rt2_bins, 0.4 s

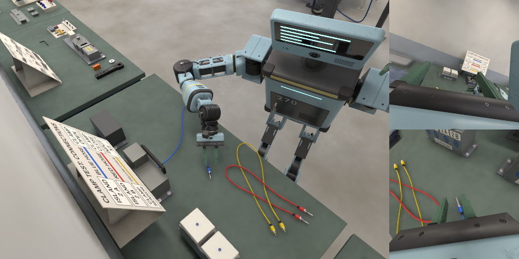R 539 -215 96, 56 34 -76, 53 -85 0, 31. L 283 262 523, 92 -37 -7, -36 -92 17, 110. Base. Camera 1072 82 1025, -53 -37 -76, -53 85 -4

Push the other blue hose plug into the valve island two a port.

0 113 111 112 133 120 153 183 128 128 128 128 128 128 0 128 128 128
